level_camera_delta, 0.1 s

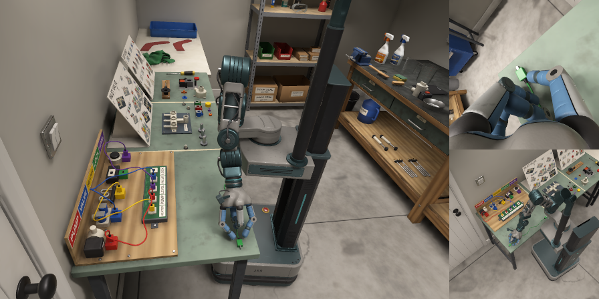R 111 809 618, 16 77 -62, -19 64 74, 0, tips 0 21 128, 20 0 157, 0 -19 96, -20 0 157. Base. Camera 834, 5 59 80, 100 -8 0

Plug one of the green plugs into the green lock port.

R500505498500500500501t500507493i501500500m500495503r500500500 B500500500
